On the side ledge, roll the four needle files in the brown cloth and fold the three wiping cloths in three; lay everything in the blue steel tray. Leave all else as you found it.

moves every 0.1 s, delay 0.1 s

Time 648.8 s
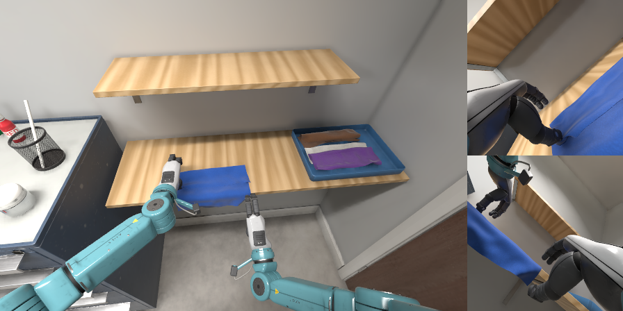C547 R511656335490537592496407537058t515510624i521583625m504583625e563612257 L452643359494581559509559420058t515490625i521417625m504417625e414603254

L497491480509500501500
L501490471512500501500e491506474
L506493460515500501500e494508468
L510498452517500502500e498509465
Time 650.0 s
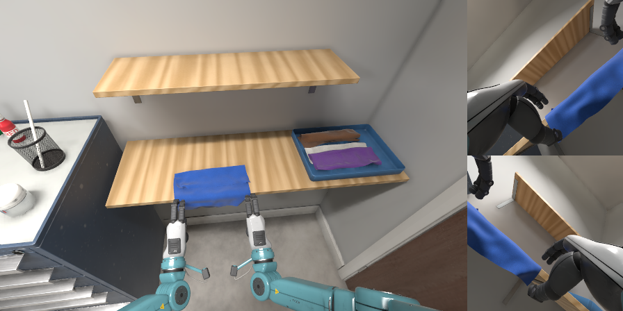C547 R511656335490537592496407537058t515510624i521583625m504583625e563612257 L457656330491537592504593463058t515490625i521417625m504417625e425612239

hold
hold
hold
R499500502t500498500i500503500m500503500 L499501501t500503500i500497500m500497500
R498499503t500492500i500508500m500508500 L499501503t500509500i500492500m500492500
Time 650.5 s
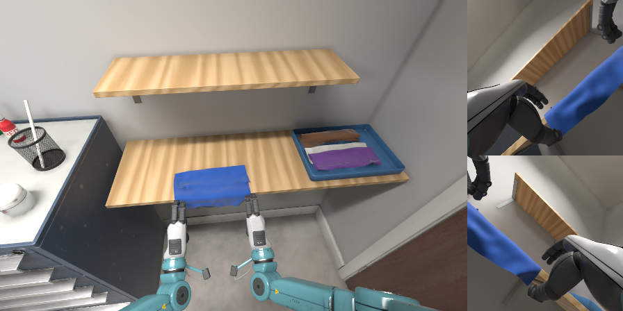C547 R511656335490537592496407537058t515510624i521583625m504583625e563612257 L457657330490538592504593462058t515490625i521417625m504417625e427612240

R497499505t500487500i500513500m500513500 L498501505t500514500i500486500m500487500
R497498506t500486500i500514500m500514500 L497501505t500514500i500487500m500486500
R497498507t500490500 L497501506i500491500
R496498507 L497502506
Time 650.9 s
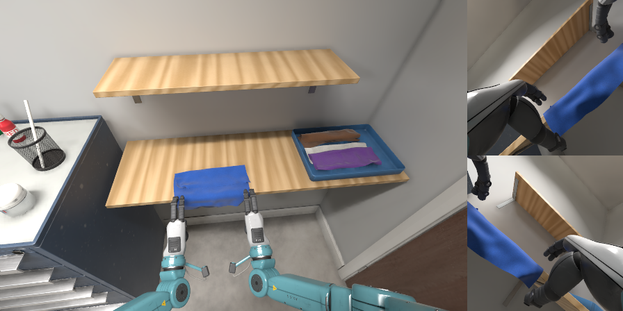C547 R510656337490537592496407537086t515497624i521598625m504597626e561611259 L456657331490538592504593462087t515504625i521402625m504403625e427612241

R497498506 L497502505
R498499504 L498501503
R499500502
hold
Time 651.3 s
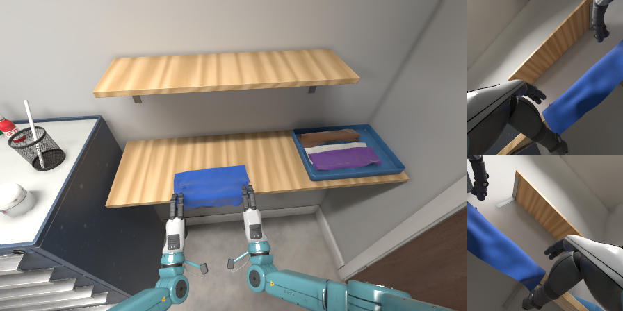C547 R509655339490537592496407537091t515494624i521600625m504600625e560611260 L455658333490538592504593462091t515506625i521400625m504400625e428611243

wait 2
R500499500 L500499500
Re508505500 Le494505498
Re513510500 L500499500e489510496
R500500500e517515499 Le485514494
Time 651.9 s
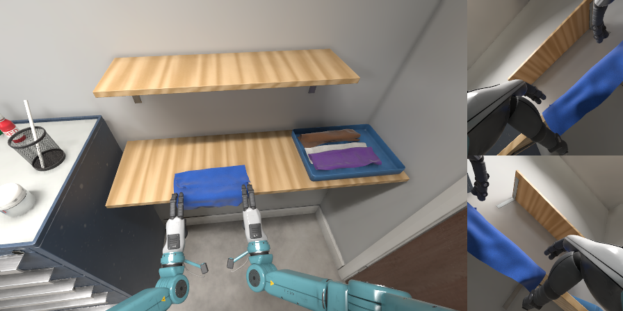C547 R509654340490537592496407537091t515494624i521600625m504600625e561611260 L456657333490538592504593462091t515506625i521400625m504400625e427611242

Re518517499 L500499500501500500500e484516494
Re517518500 Le484517495
Re515517500 Le486516496
R500500500e512514500 L500500500e489514496
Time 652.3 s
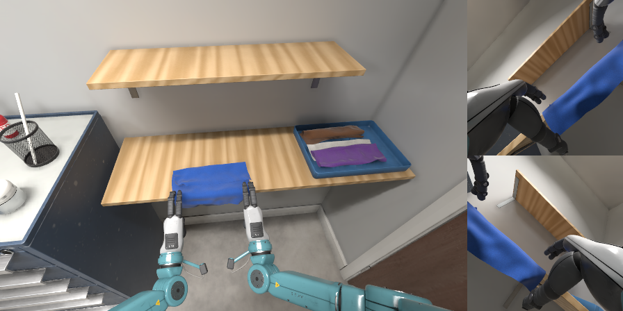C547 R509648337490538592496407537091t515494624i521600625m504600625e568611258 L456650331490538592504593463091t515506625i521400625m504400625e421611238

R500501500e508511501 L500501500e492511497
Re504507501 Le495506499
hold
hold
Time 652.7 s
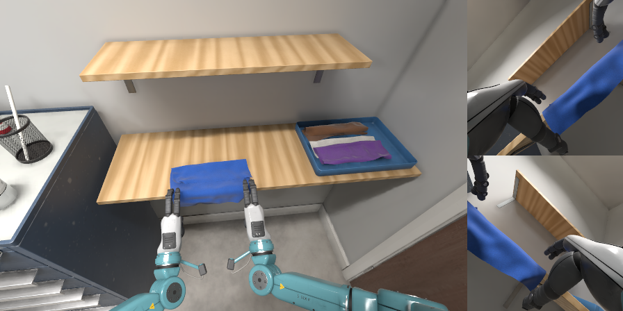C547 R509642336490538592496407537091t515494624i521600625m504600625e572611256 L456645329490538592504593463091t515506625i521400625m504400625e417610235

hold
hold
R501503498502500500500t500503500i500497500m500498500 L500503498502500500500t500498500i500502500m500502500
R501506495505500500500t500506500i500494500m500495500 L501505496505500500500t500493500i500505500m500508500
R501507495508500501500i500494500 L501507495508500501500t500491500m500505500
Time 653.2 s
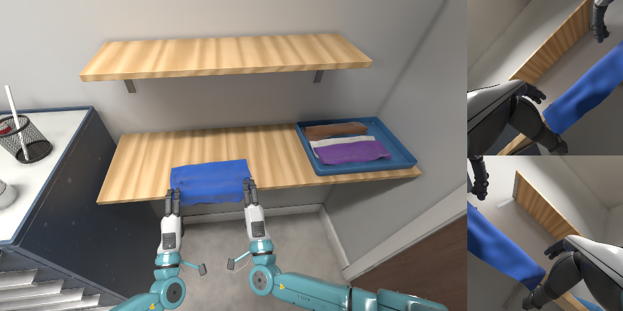C547 R509643336490537592496407537091t515494624i521600625m504600625e571611256 L456645329490537592504593463091t515506625i521400625m504400625e418610235

R500507496510500501500t500505500i500494500m500495500 L500508496510500501500t500496500i500504500m500505500
R500506501510500501500t500505500i500495500m500495500 L500506500510500501500t500497500i500505500m500504500
R499503506509500501500i500497500m500495500 L500503506509500500500t500501500i500502500m501500500
R498500514506500501500t500506501i500496501m500498500 L499501513506500500500t500495500i500502500m500501500
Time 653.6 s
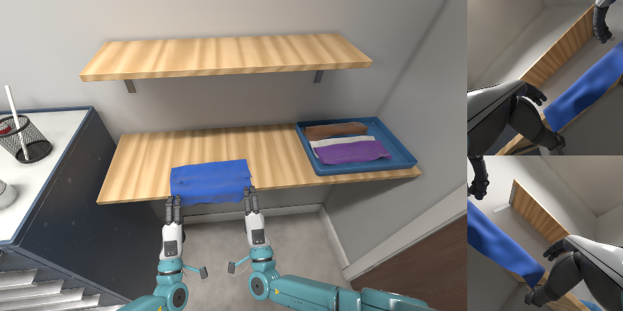C547 R509645334490524597497403523076t515501624i521591625m504593625e564611258 L456648328490523597503597477077t515499625i521407625m504407625e425611239

R497499521503500500500t500501500i500499500m500498500 L498499519503500500500t500499500i500502500m500502500
R497500524m500499500 L498499521t500497500m500502500
R498500521i500501500 L498499519t500490500i500508500m500505500
R499497513i500501500 L499497512t500499500i500501500m500501500
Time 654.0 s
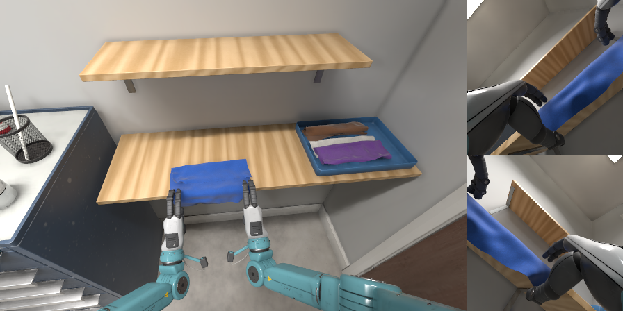C547 R508645342489517598498402517070t515504625i521589625m504590625e555610263 L455647335490517598503598483072t515496625i521410625m504409625e432610246

R500494505 L500495505t500502500i500499500
R500493499 L500494500
R500493496 L500494497
R501495492 L500494493
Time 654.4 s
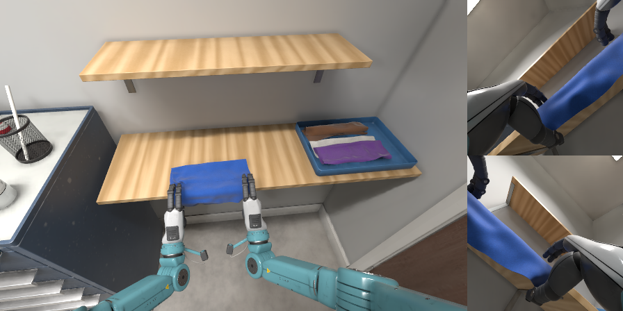C547 R508643345489518598498402518071t515504624i521590625m504590625e556609264 L455645338490518598503598482070t515495625i521411626m504410625e431610248

R502496488 L501495490
R502496487 L501495488
R501494488 L501493489
R501493490500500500500 L501491489
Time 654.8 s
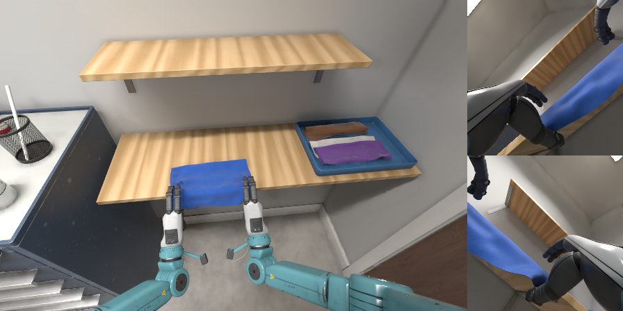C547 R509641341489518598498402518071t515504624i521590625m504590625e561610262 L456643334490518598503598482071t515496625i521410625m504410625e426610244

R501493491499500500500 L501490489499500500500
R501491493497500500500 L501488489497500500500
R501490494494500499500 L500487490494500500500
R501489495492500499500 L500486493492500499500
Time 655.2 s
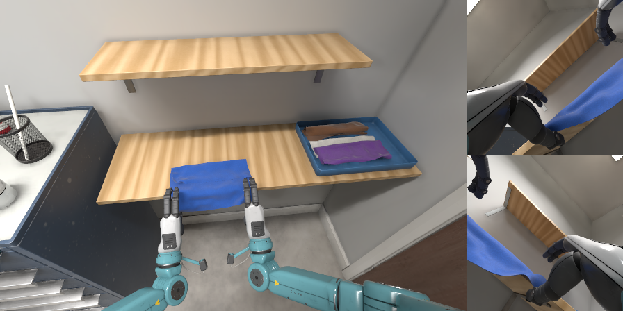C547 R509638337490520597498402520071t515504624i521590625m504590625e567611259 L456639330490520597503598480071t515496625i521410625m504410625e420610238

R500488497491500499500 L500486495492500499500
R500490499493500499500 L500488497493500499500
R500492500495500500500 L500491499494501500500
R500496500497500500500 L501496500
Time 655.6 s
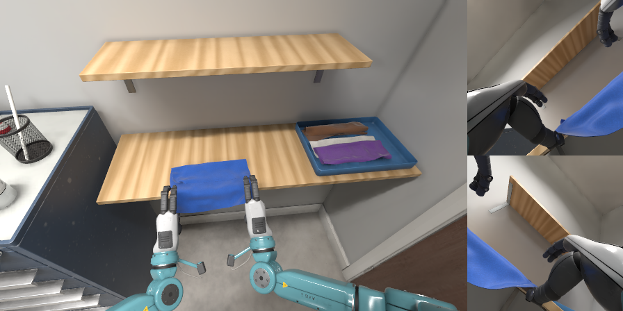C547 R509633336490532594496405532071t515504624i521590625m504590625e575610256 L456634327490532594504595469071t515496625i521410625m504410625e413609232

hold
hold
hold
hold
Rt500501500
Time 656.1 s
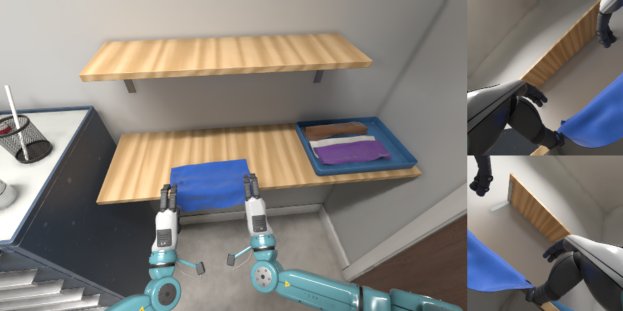C547 R509633336490534593496406534071t515504624i521590625m504590625e576610256 L456633327490534593504594466071t515496625i521410625m504410625e411609231

R500501500t500506500i500495500m500495500 L500503500501500500500
R500502499 L500507500502500500500
R500503499t500505500i500495500m500495500 L501511500503500500500
R500503499499500500500t500505500i500495500m500495500 L501513500503500500500
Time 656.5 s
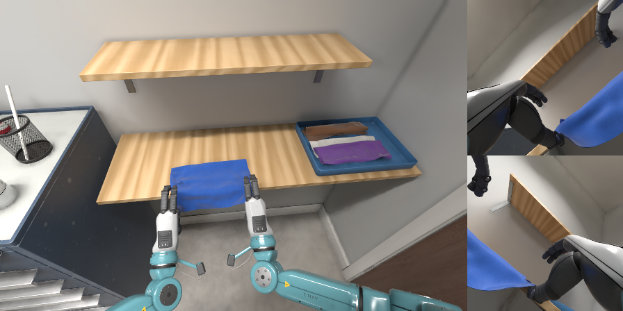C547 R509633336490534593496406534064t516508624i521586625m504587625e576610256 L456634327490533594504594467071t515496625i521410625m504410625e412609232

R500503499t500505500i500495500m500495500 L502514499504500500500
R500503499i500495500m500495500 L502514499504500500500
Rt499504500i500495500m500495500 L503515500504500501500
R500502499t499504500i500495500m500495500 L502515500504500501500
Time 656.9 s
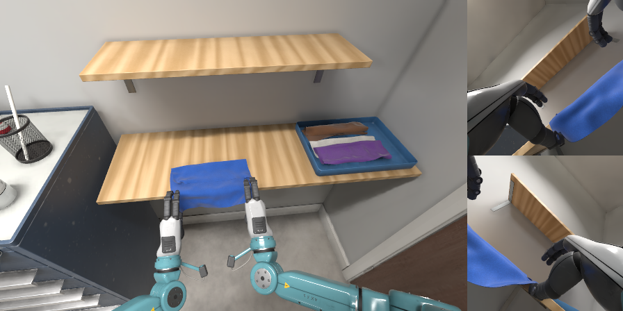C547 R509634335490535593496406535052t516513624i521580625m504580626e576610256 L457640327490527596503596473071t515496625i521410625m504410625e417610235

R500503499t500504500i500495500m500495500 L503515499504499500500
R500503499t500504500i500495500m500495500 L503513499504499500500
R500502500499500500500t500504500i500495500m500495500 L503510499503500501500
R500502500t500504500i500495500m500495500 L502507499502500501500
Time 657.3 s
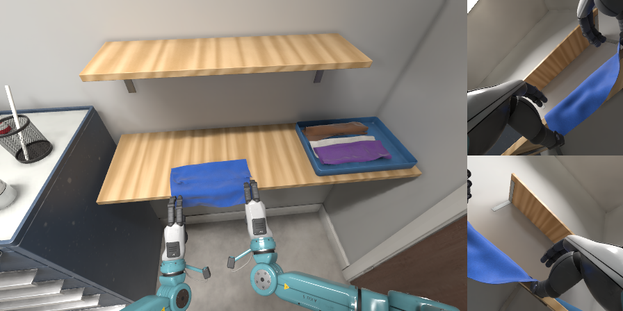C547 R509635335490535593496406535042t515517624i521574625m504574625e575610255 L458646327490520597503598480071t515496625i521410625m504410625e425612238

R500502499t500504500i500495500m500495500 L501504499501500500500
R500503499t500504500i500495500m500495500
R500503499t500504500i500495500m500495500
R500502499t500504500i500495500m500495500
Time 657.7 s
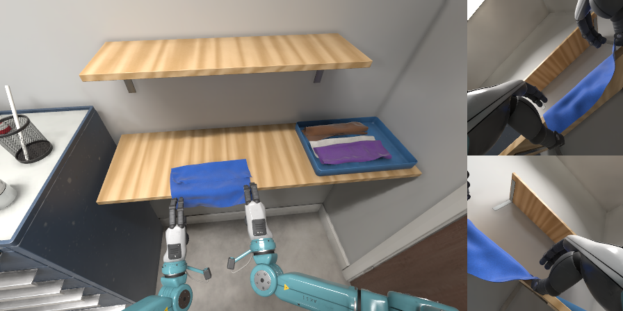C547 R509636334490536593496407536031t515522624i521568625m504568626e575610255 L459647327490519598502598481071t515496625i521410625m504410625e428612240

R500502499t500504500i500495500m500495500
R500503500499500500500t500505500i500495500m500495500
R500503500t500505500i500494500m500494500
R500502499t500505500i500494500m500494500
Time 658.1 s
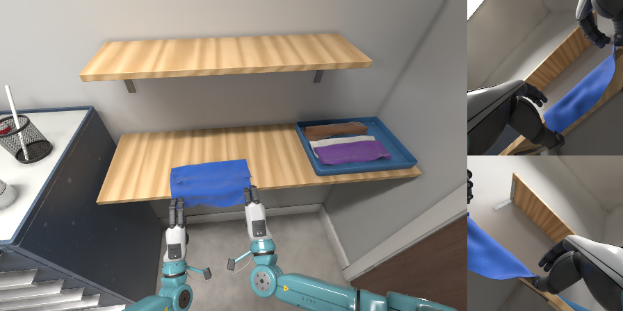C547 R509637334490537593496407536020t515527624i521562626m504562626e575610255 L458647327490519598502598481071t515496625i521410625m504410625e428612239

R500502499t500505500i500494500m500494500
R500503499t500505500i500494500m500494500
Rt500505500i500494500m500494500
R500502500499500500500t500505500i500494500m500494500
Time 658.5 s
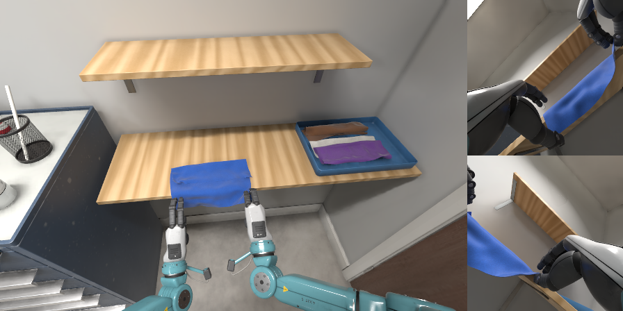C547 R509639334490537593496407536007t516533624i521555626m504555626e574611255 L458647327490519598502598481071t515496625i521410625m504410625e428612239

R500503499t500505500i500493499m500494500
Rt500505500m500494500
Rt499505500i500496499
R500501500t500506499
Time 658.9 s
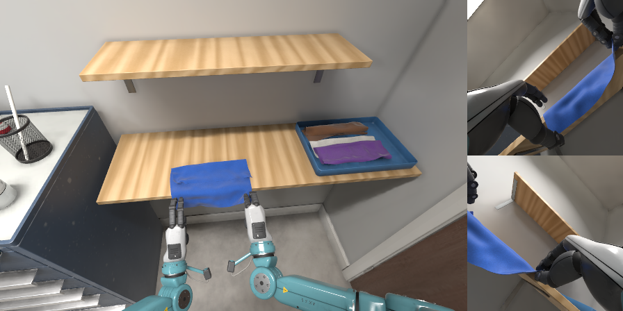C547 R509639333490537592496407537000t515536625i521549625m504548626e574611255 L458647327490519598502598481071t515496625i521410625m504410625e428612239

Rt500504499i500499500m500498499
Rt501512496i499492497m500495497
Rt502520492i498487494m501493495
Rt503527489i498483492m501491494
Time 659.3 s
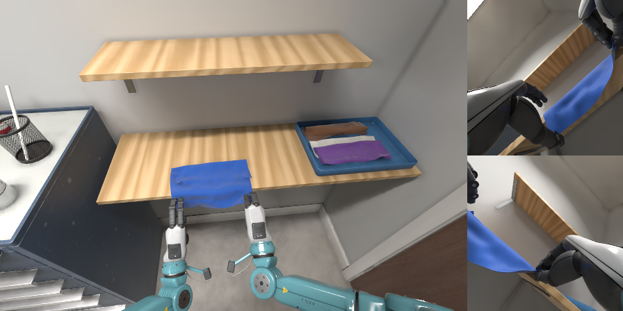C547 R509640333490538592496407537000t515537625i521549625m504547626e574611255 L458647327490519598502598481071t515496625i521410625m504410625e428612239

Rt503526489m501492495
hold
hold
hold
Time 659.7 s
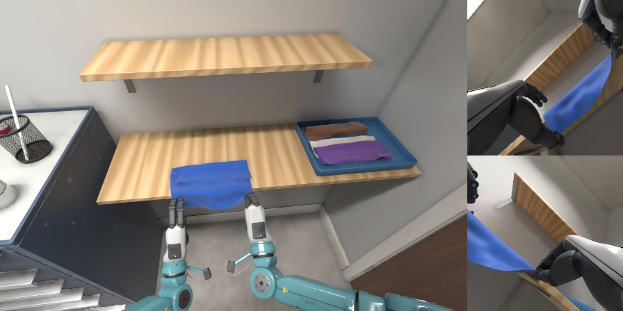C547 R509640333490537592496407537000t515539625i520549625m506546625e574611255 L458647327490519598502598481071t515496625i521410625m504410625e428612239

L500500501t500502500i500498500m500498500
L500501502t500503500i500497500m500497500
L500501505501500500500
L499500510
L499500515501500500500
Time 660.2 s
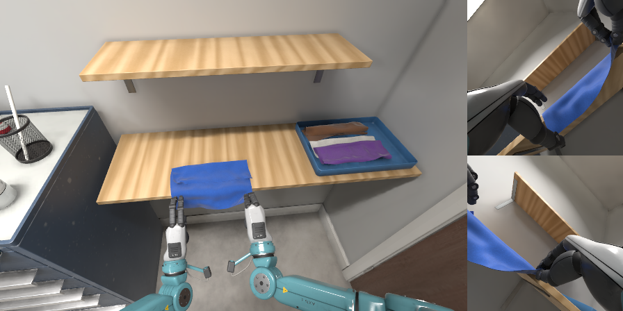C547 R509640334490537592496407537000t515539625i520549625m506546625e574611255 L458647328490518598502598482076t515499625i521408626m504408625e429612240

L498500520
L498499522
L498497516
L499495509
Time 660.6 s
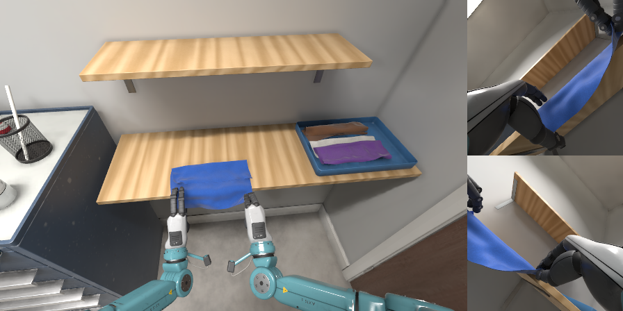C547 R509640333490538592496407537000t515539625i520549625m506546625e574611255 L458647336490517598502598483077t515499625i521407626m504407625e433610247

L499493502
L500492498
L502492492
L502493488
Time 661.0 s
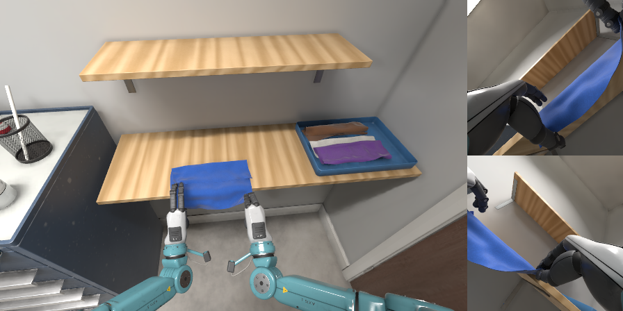C547 R509640333490537592496407537000t515539625i520549625m506546625e574611255 L458644337490518598502598482077t515499625i521407626m504407625e431610247

L502492487
L503490489
L503488490498500500500
L504487491496500500500
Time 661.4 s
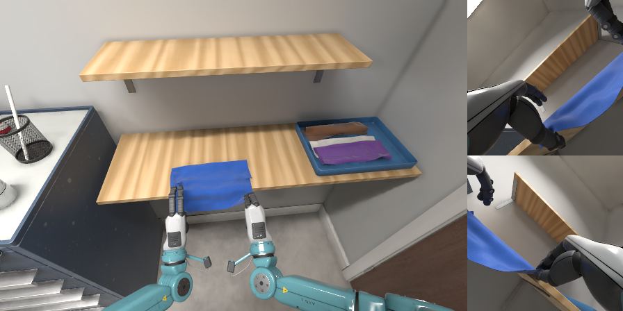C547 R509640333490537592496407537000t515539625i520549625m506546625e574611255 L459640332490518598502598482077t515499625i521407626m504407625e425611241

L504486494493500499500
L504485497491500499500
L503488499492501499500
L502492499495501499500
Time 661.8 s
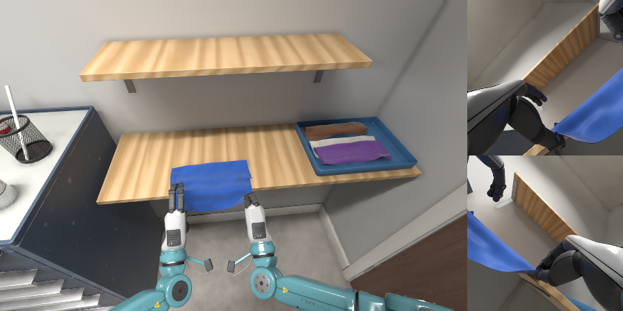C547 R509640334490537592496407537000t515539625i520549625m506546625e574611255 L460635329490529595504596471077t515499625i521407626m504407625e418611236

L501496500497500500500
hold
L500500500500500500500
hold
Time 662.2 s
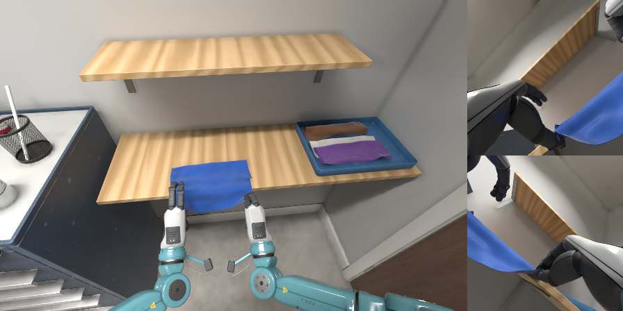C547 R509640334490537592496407537000t515539625i520549625m506546625e574611255 L461633329490533594504594467077t515499625i521407626m504407625e416610234

Lt500499500i500502500m500503500
L500501500t500497500i500504500m500505500
L500502500i500504500
L500502499t500497500i500504500m500505500
L500502499t500497500i500504500m500505500
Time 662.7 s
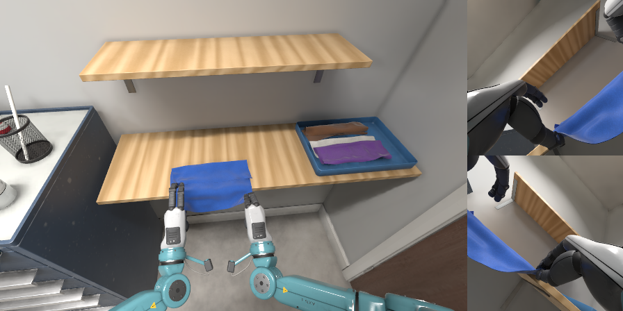C547 R509640333490537592496407537000t515539625i520549625m506546625e574611255 L461634329490533594504594467070t515497625i521411625m504412625e416610234

L500503499499500500500i500504500m500505500
L500503500t500497500i500505500m500505500
L500503500i500505500m500505500
L500503499t500497500i500505500m500505500
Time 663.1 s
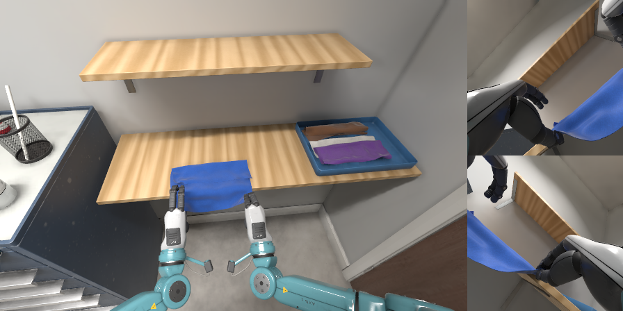C547 R509640333490537592496407537000t515539625i520549625m506546625e574611255 L461635329490534594504594467062t515494625i521416625m504418625e416610234

L500502499499500500500t500497500i500505500m500505500
L500502499i500505500m500505500
L500502500t500497500i500505500m500505500
L500503499t500497500i500505500m500505500
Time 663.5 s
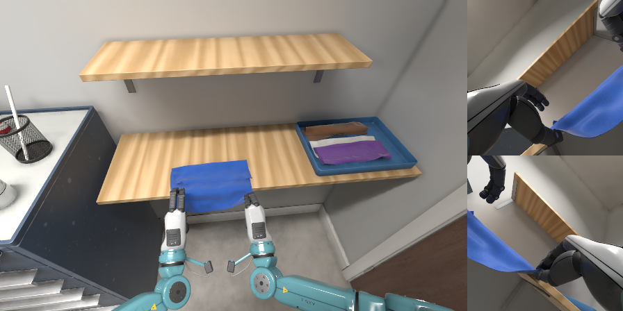C547 R509640334490537592496407537000t515539625i520549625m506546625e574611255 L461636329490534593504594466054t515491625i521422625m504423625e416610234

L500503499t500496500i500505500m500505500
L500503499499500500500t500496500i500505500m500505500
L500502500t500496500i500505500m500505500
L500502500t500495500i500505500m500505500
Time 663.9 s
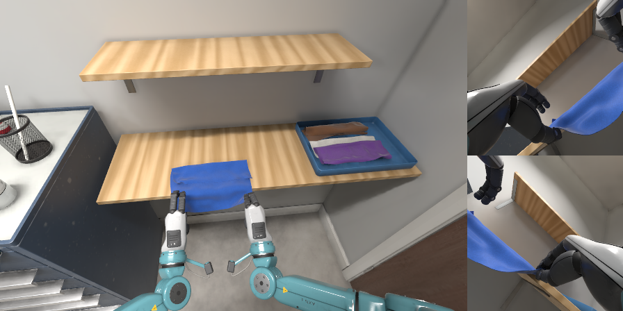C547 R509640333490537592496407537000t515539625i520549625m506546625e574611255 L461637328490535593504594465043t515487625i521428626m504430625e417610233

L500503499t500494500i500506500m500505500
L501503499499500500500t500494500i500506500m500505500
L501503499t500494500i500506500m500505500
L500502500t500494500i500506500m500505500
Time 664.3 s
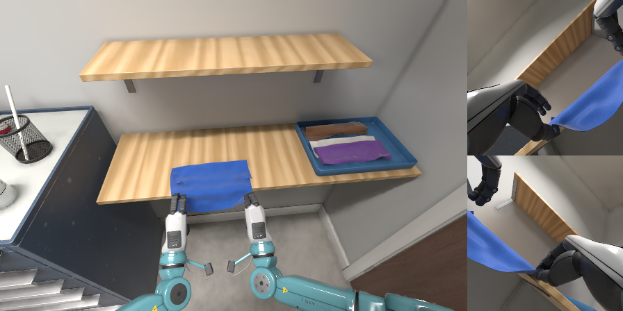C547 R509640333490537592496407537000t515539625i520549625m506546625e574611255 L461638328490536593504593464030t515481625i521435626m504436625e417611233

L500502500t500493500i500506500m500505500
L500502500t500493500i500506500m500505500
L500503499499500499500t500493500i500506500m500505500
L500503499t500493500i500506500m500506500
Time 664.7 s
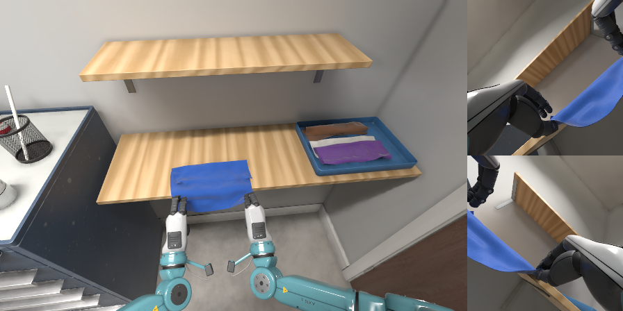C547 R509640333490537592496407537000t515539625i520549625m506546625e574611255 L461639328490536593504593464016t516473625i521442626m504442626e417611233

L500502499t500493500i500506500m500506500
L500502499t500493499i500507499m500506499
L500503499t500493499i500507498m500506499
L500503500499500500500t499494500m500505500
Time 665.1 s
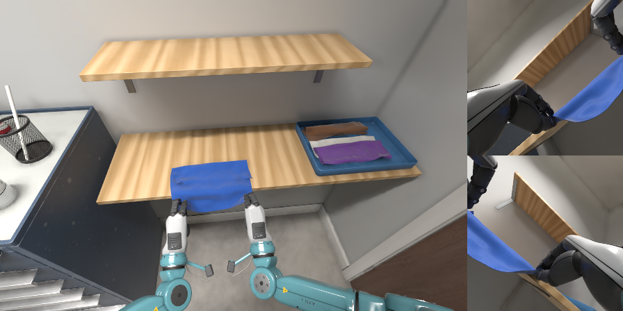C547 R509640333490537592496407537000t515539625i520549625m506546625e574611255 L461640327490537592505593463001t516465625i521449626m504449625e418611233

Lm500504500
L500500500t500494500
Lt500492499
Li500502500m500501500
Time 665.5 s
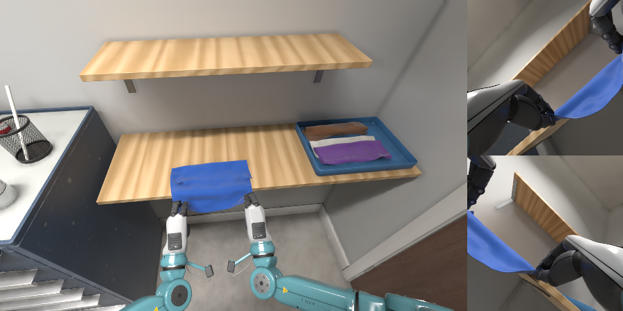C547 R509640333490537592496407537000t515539625i520549625m506546625e574611255 L461641327490538592505593463000t515463626i521450625m504453626e418611233

Lt501487496i499506498m500504498
Lt502479492i498513495m501507496
Lt503472488i498517492m501509495
Lm501509495
hold
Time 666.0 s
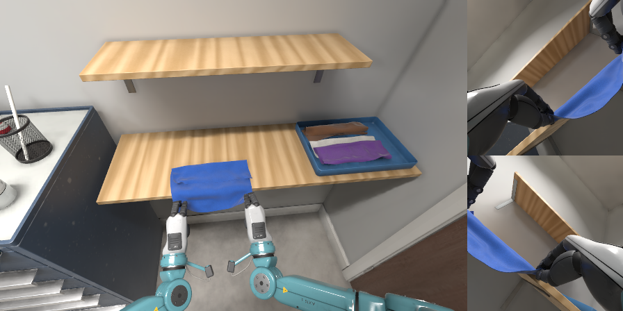C547 R509640333490537592496407537000t515539625i520549625m506546625e574611255 L461641327490538592505593463000t514461625i520450626m505453626e418611233

hold
R501499499 L499498499
R501497498499499500500 L497497497499500500500
R502496496498499499500 L495496495498500500500
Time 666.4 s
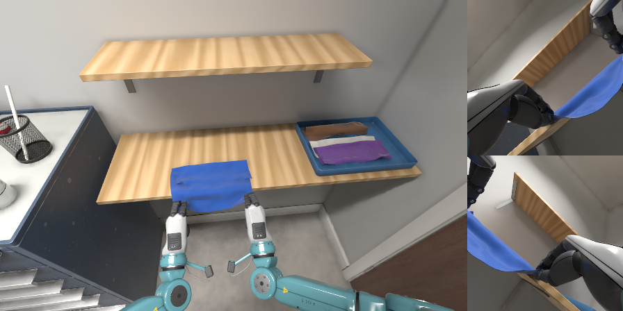C547 R509639333490537592496407537000t515539625i520549625m506546625e574611254 L461641327490538592505593463000t514460625i520450626m505453626e417611233

R502496494497500499500 L494495493498500500500
R502497492497501500500 L495495492497500500500
R501498491497500500500 L496496491497500500500
R502499490497500500500 L498496490497500500500
